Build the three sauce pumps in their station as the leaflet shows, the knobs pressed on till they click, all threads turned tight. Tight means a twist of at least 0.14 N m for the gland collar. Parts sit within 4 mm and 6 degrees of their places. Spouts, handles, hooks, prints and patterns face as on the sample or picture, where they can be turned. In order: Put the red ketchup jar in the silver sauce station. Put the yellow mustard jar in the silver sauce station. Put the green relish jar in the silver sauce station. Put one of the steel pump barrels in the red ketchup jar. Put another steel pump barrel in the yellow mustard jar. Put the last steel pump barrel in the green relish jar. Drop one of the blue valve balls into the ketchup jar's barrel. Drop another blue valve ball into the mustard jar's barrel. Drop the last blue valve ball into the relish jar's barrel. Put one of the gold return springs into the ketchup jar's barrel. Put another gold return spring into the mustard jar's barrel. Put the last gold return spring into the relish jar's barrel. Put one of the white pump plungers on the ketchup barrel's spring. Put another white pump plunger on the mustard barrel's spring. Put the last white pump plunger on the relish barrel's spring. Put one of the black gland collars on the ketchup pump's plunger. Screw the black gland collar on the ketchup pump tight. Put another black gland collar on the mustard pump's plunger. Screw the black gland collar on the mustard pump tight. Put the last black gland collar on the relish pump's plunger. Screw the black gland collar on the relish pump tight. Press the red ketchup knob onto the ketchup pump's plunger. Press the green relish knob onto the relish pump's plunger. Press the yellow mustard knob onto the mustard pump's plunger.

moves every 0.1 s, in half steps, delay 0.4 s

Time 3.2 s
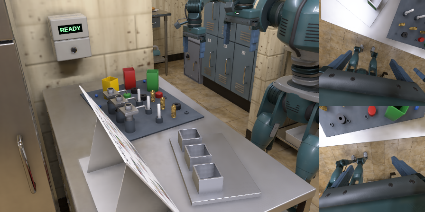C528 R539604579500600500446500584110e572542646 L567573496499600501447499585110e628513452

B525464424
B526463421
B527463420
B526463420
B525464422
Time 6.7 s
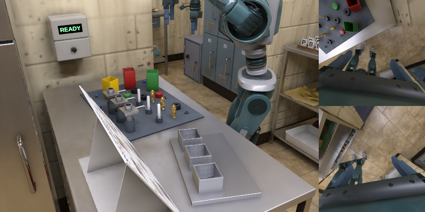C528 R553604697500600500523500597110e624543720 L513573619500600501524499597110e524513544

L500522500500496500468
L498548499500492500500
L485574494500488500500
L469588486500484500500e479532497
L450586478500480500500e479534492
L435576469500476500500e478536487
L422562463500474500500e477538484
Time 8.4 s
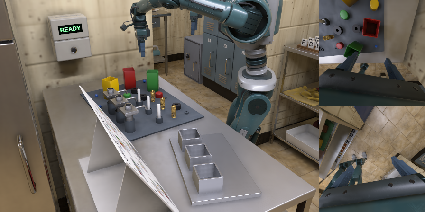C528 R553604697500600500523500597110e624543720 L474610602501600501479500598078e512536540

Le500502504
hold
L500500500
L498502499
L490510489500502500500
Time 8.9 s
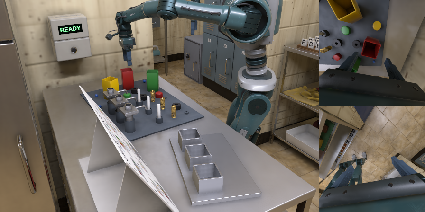C528 R553604697500600500523500597110e624543720 L458617594501600500468500595078e510545543

L481520482
L475534476502504501500
L476544477502506501500
L486552485502504501500
L494552494
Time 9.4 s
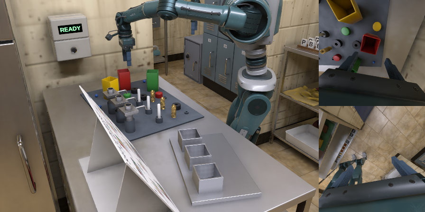C528 R553604697500600500523500597110e624543720 L457618594500600500468500595078e509546543

L498542499
L502528501
L502514501
hold
hold
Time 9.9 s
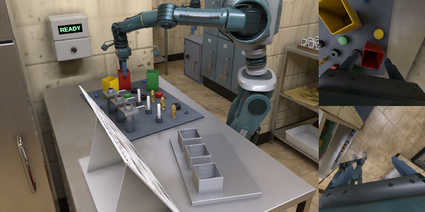C528 R553604697500600500523500597110e624543720 L453630589500600501471499596078e509554543

L500500500500500500473
hold
hold
hold
hold
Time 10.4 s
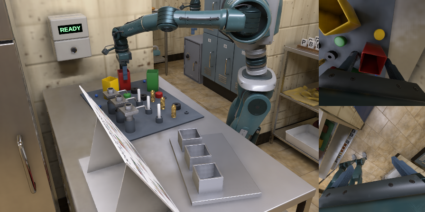C528 R553604697500600500523500597110e624543720 L453634589500600501471499596078e508557543

hold
L500500500500500500495
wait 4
L501478494
L506454485
L515432462
L526428441e506430422
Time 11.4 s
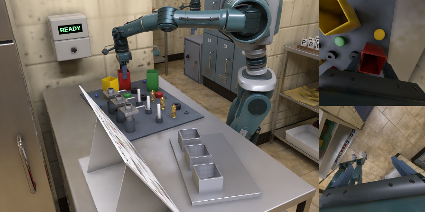C528 R553604697500600500523500597110e624543720 L453634589500600501471499596055e508557543

L531432423501502498500
L536442415
L540450408
L541456406498502499500e532478394
L542460404e540484396
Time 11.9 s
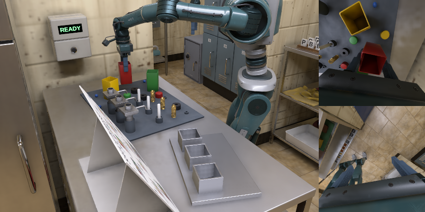C528 R553604697500600500523500597110e624543720 L457620580499600501471498596055e509546532

L541464403
L542472402500502500500
L544478401
L544486398499502497500e560522410
L544492398499502497500e564532415
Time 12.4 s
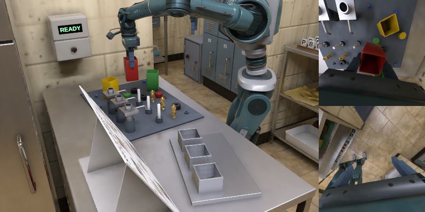C528 R553604697500600500523500597110e624543720 L467607555499600501473499596055e517536504

L543496400498502499500e565532425
L544498398498502499500e571532430
L544500398500502500500e574538437
L544500398500504500500
L543500400
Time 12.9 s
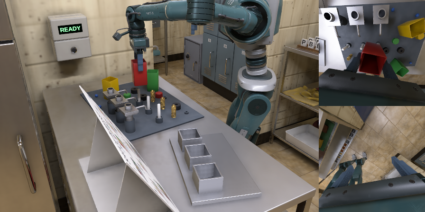C528 R553604697500600500523501597110e624543720 L479603529499600502475498597055e532539480

L543500400498502499500
L543502400
L544504398498502499500
L542506397
L542508397500502500500e564554489
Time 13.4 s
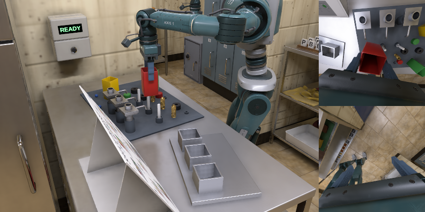C528 R553604697500600500523500597110e624543720 L491603502499600501477498597055e553551463

L543510400
L543512400498502499500
L543514400498502499500e549520499
L544516398498502499500e549508499
L542516397497502501500e545496499
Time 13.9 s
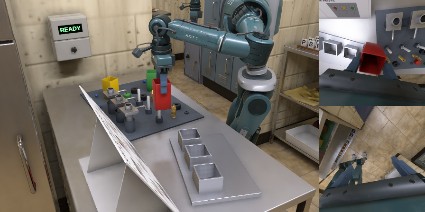C528 R553604697500600500523500597110e624543720 L502605475499600502479498598055e572565457

L541516399497502501500e539496500
L543514400500502500500e530500501
L543514400500502500500e518504501
L543514400e509504501
L542516402497502501500
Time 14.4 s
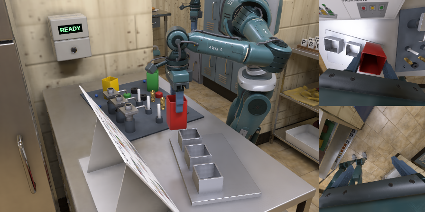C528 R553604697500600500523500597110e624543720 L514609448499600501481499598055e586571457

L541516403
L539514407498502499500
L531510423
L521506445
L510502471
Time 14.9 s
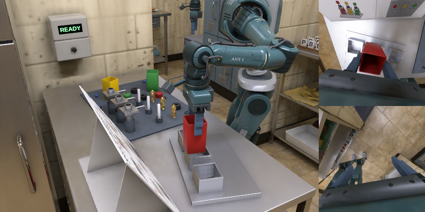C528 R553604697500600500523500597110e624543720 L525613421498600501483499599055e591571457

hold
hold
hold
hold
L500504500
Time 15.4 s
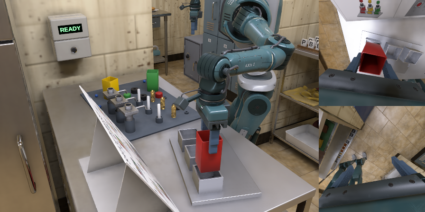C528 R553604697500600500523500597110e624543720 L532616406499600500484500599055e588568456

L503510499500502500500
L503512499
L502510501
L500510500
L500512500
L500512500
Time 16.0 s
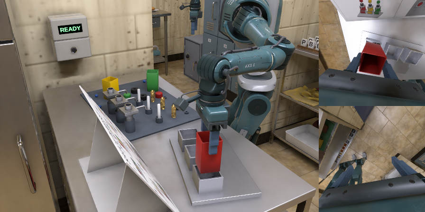C528 R553604697500600500523500597110e624543720 L532617406499600500484500599055e588569456

L500510500
L500510500
L500510500
L500512500
L500512500
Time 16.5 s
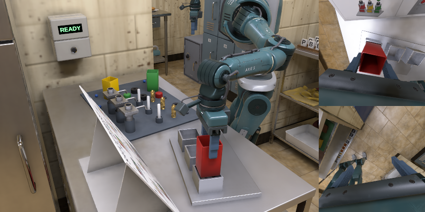C528 R553604697500600500523500597110e624543720 L532620406499600500484500599055e588569456

L500512500
L500510500
L500510500
L500510500
L500512500
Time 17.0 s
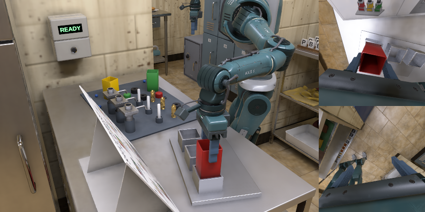C528 R553604697500600500523500597110e624543720 L532623406499600500484500599055e588570456

L500512500
L500510500
L502510501e501512503
L502512501e499512502
L500512500e499506502
